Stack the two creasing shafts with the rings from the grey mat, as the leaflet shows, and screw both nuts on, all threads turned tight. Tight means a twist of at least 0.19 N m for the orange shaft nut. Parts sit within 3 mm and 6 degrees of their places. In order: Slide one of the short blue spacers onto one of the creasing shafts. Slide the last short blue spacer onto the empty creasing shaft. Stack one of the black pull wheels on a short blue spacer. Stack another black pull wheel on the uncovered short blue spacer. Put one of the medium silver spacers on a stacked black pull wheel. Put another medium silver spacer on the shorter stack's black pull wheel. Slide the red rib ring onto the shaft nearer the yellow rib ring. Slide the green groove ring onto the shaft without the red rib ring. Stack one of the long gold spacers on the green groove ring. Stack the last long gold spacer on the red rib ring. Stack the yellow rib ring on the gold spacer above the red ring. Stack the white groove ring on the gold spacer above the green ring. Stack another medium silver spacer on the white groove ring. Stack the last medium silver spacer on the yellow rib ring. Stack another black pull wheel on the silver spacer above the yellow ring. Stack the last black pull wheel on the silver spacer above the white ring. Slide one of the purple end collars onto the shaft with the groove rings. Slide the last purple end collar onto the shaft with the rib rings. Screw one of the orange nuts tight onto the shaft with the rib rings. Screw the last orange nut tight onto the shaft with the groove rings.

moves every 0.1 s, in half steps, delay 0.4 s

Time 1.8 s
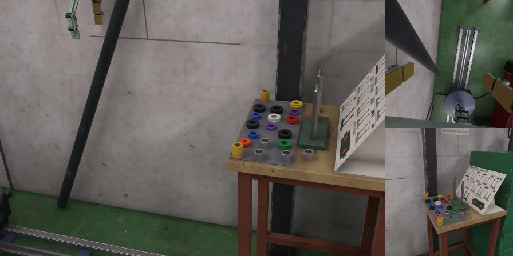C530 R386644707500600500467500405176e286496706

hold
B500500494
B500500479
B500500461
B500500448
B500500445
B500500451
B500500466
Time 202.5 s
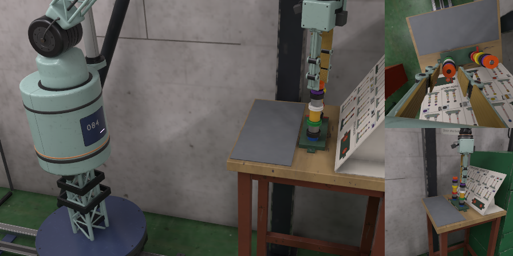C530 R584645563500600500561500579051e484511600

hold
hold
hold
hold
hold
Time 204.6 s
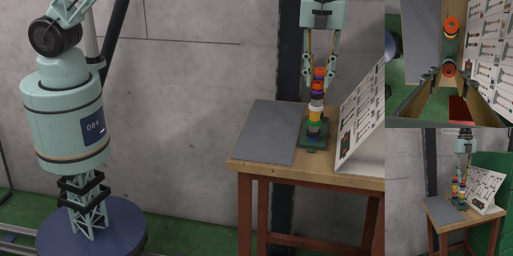C530 R584645563500600500589500454036e483511600

R502500499500580500500
R502500499500578500500
R502500499500578500500
R502500499500580500500
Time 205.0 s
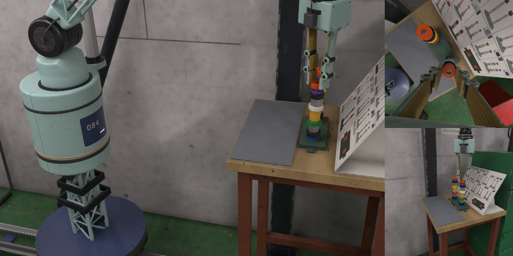C530 R584645564500600500546500411036e483511600

R502500499500580500500
R502500499500578500500
R502500499500578500500
R502500499500580500500
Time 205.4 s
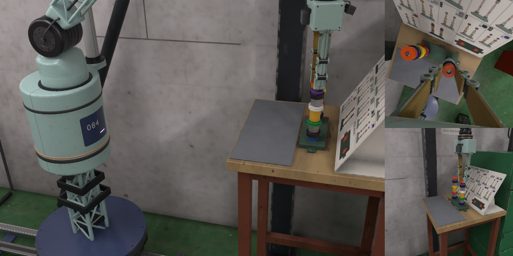C530 R584645564500600500480500402036e484511601

R502500499500580500500
R502500499500578500500
R502500499500578500500
R502500499500580500500
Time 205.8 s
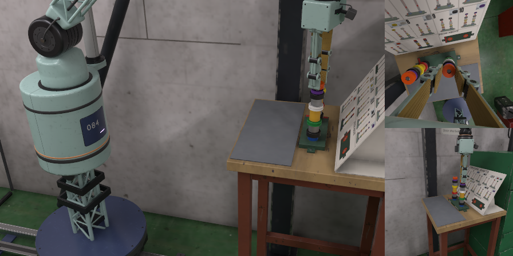C530 R584645564500600500428500431036e484511601

R502500499500580500500
R501500497500578500500
R501500497500578500500
R501500497500580500500
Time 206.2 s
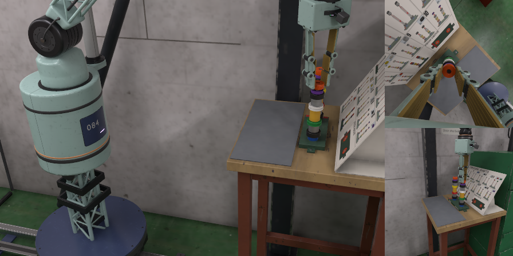C530 R584646564500600500401500484036e484511600

R502500499500580500500
R501500497500578500500
R501500497500578500500
R499500498500580500500
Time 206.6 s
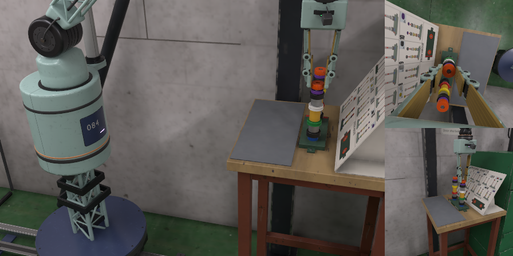C530 R584646564500600500410500543036e484511600

R499500498500580500500
R499500498500578500500
R499500498500578500500
R499500498500574500500
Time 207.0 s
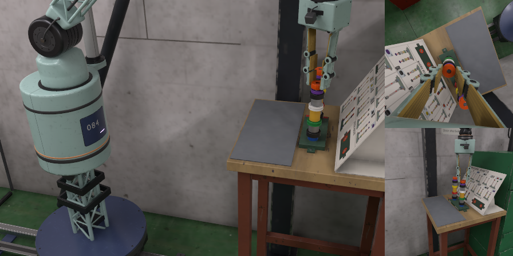C530 R584646564500600500444500583036e484511600

R499500498500546500500
hold
R499500498500502500500
hold
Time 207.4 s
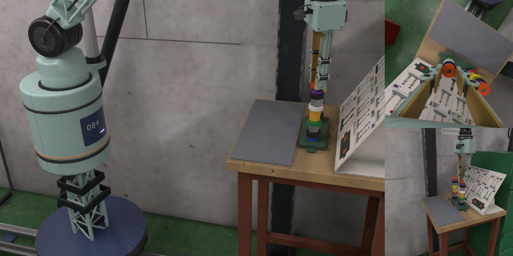C530 R584646564500600500507500600036e484511600

hold
R500500500500498500515
hold
hold
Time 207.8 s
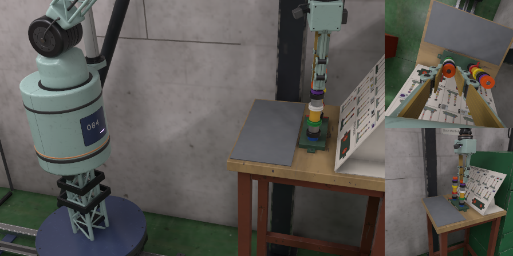C530 R584646564500600500515500599036e484511600

hold
hold
hold
R500500500500494500500
R500500500500466500500
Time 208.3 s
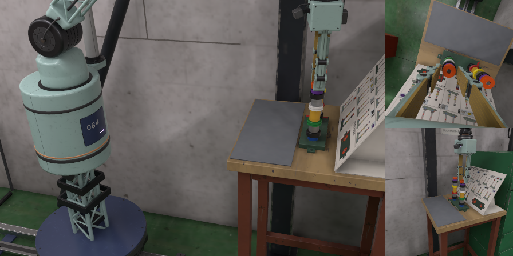C530 R584646563500600500514500599051e484511600

R500500500500436500500
R500500500500422500500
R500500500500422500500
R500500500500422500500
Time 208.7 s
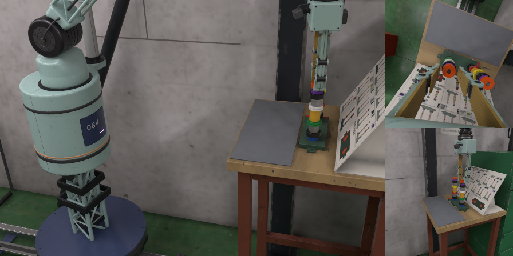C530 R584646564500600500509500600051e484511600

R500500500500420500500
R500500500500420500500
R500500500500422500500
R500500500500422500500
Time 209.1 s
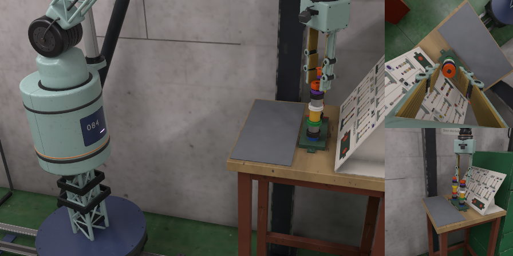C530 R584646564500600500447500584051e484511600

R500500500500422500500
R500500500500422500500
R500500500500422500500
R500500500500420500500
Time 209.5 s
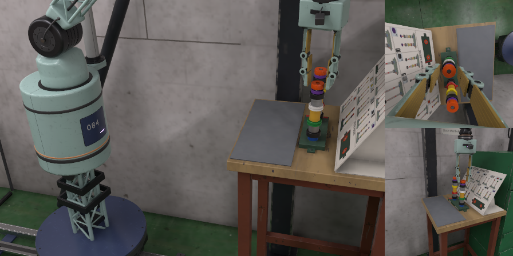C530 R584646564500600500408500539051e484511600

R500500500500420500500
R500500500500422500500
R499500498500422500500
R499500498500422500500
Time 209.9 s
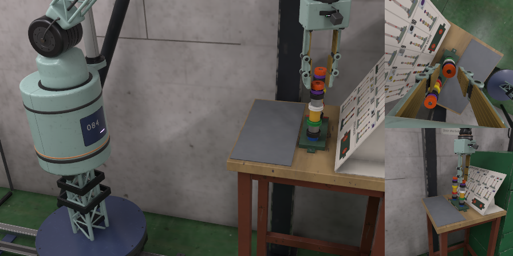C530 R584646564500600500402500479051e484511600

R500500500500422500500
R501500502500420500500
R500500500500420500500
R500500500500422500500
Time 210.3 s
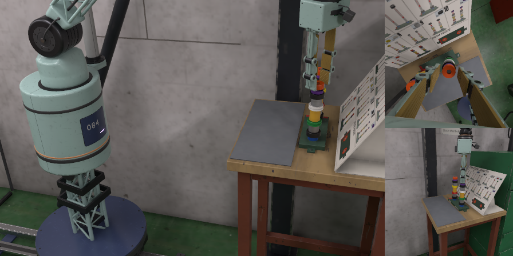C530 R584646563500600500431500427051e484511600

R500500500500422500500
R500502500499422498500
R500502500499420498500
R500500500500422500500
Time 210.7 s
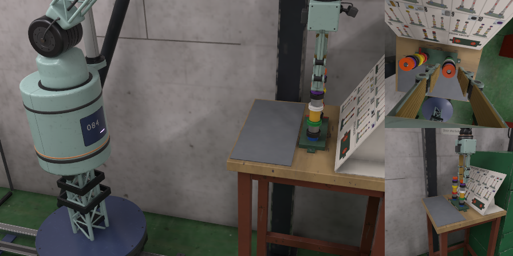C530 R584646563500600501485501401051e484511600

R500498500500422500500
R499500498500422500500
R500500500500422500500
R500500500500420500500
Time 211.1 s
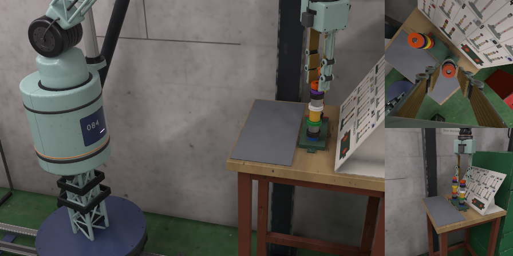C530 R584646564500600500537500407051e484511600

R500500500500420500500
R500500500500422500500
R500500500500422500500
R500500500500422500500
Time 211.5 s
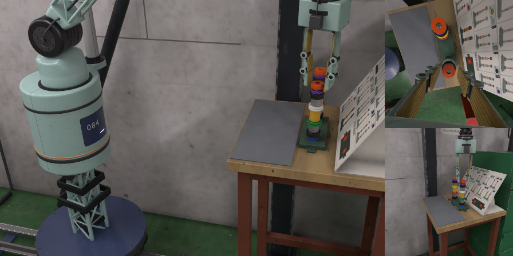C530 R584646563500600500587500451051e484511600

R500500500500422500500
R500502500500420500500
R500500500500420500500
R500498500499422498500
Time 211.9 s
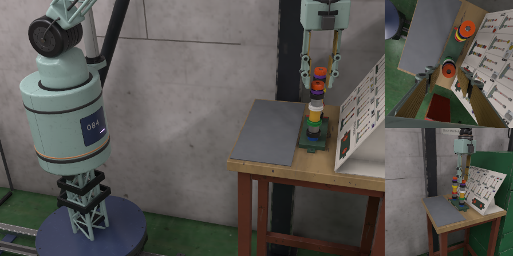C530 R584645563500600500600500510051e484511600

R500500500500428500500
R500500500500456500500
R502500499500484500500
hold
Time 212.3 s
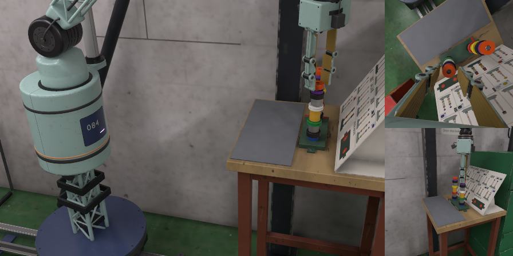C530 R584646563500600500576500565051e484511600

R500500500500502500478
hold
hold
hold
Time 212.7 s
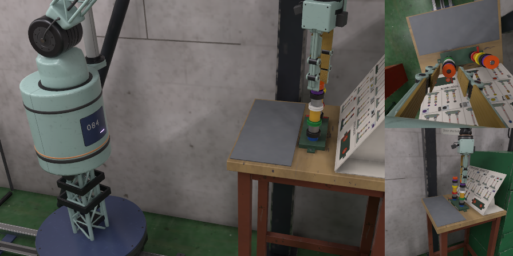C530 R584646563500600500561500579051e484511600

hold
hold
R500500500500506500500
R500500500500534500493
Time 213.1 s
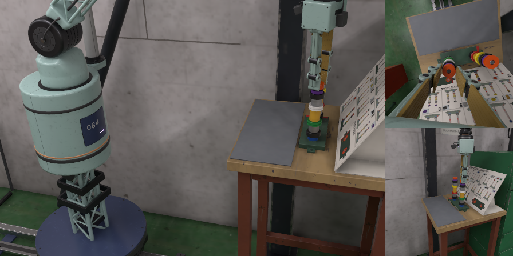C530 R584646563500600500562500579036e484511600

R500500500500564500500
R500500500500576500500
R500500500500578500500
R500500500500578500500
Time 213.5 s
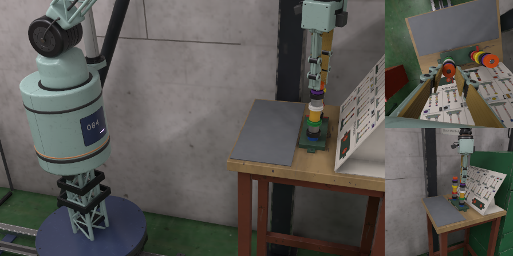C530 R584646563500600500570500571036e484511600

R500500500500580500500
R500500500500580500500
R500500500500578500500
R500500500500578500500
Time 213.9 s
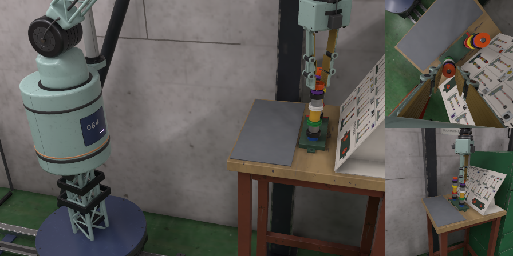C530 R584646563500600500598500520036e484511600

R500500500500580500500
R500500500500580500500
R501500502500578500500
R501500502500578500500
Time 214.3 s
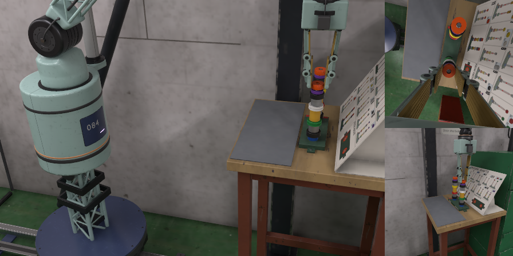C530 R584646563500600500595500468036e484511600

R500500500500580500500
R502500499500580500500
R502500499500578500500
R503500501500578500500
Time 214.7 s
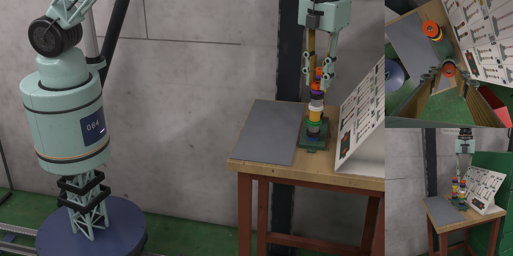C530 R584646563500600500559500420036e484511600

R502500499500578500500
R502500499500580500500
R502500499500580500500
R502500499500578500500
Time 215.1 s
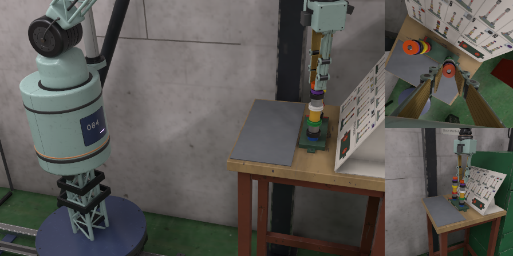C530 R584646564500600500495500400036e484511600

R502500499500578500500
R502500499500580500500
R502500499500580500500
R502500499500578500500
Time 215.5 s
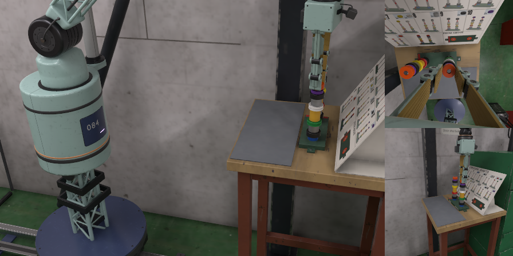C530 R584646564500600500439500421036e484511600

R502500499500578500500
R502500499500580500500
R501500497500580500500
R501500497500578500500
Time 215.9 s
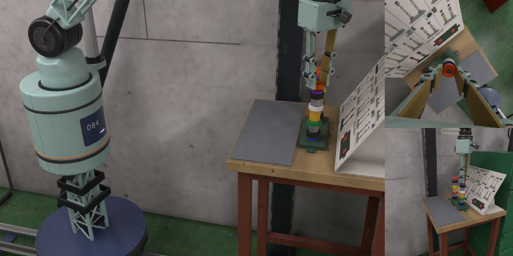C530 R584646564500600500407500463036e484511600

R501500497500578500500
R501500497500580500500
R501500497500580500500
R501500497500578500500
